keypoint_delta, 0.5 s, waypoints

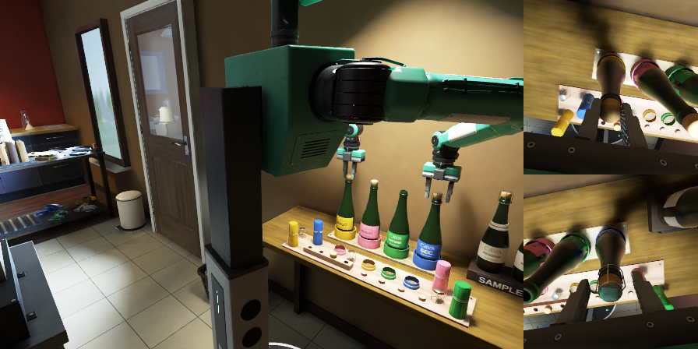R 637 411 1001, 0 100 0, 75 0 -67, 56. L 381 400 1242, -1 100 0, 74 1 -68, 26. Base. Camera 700, -1 30 96, 100 2 0

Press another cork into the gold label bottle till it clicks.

R500487500501500500500500500 L500498500481501517519501482 B500500500
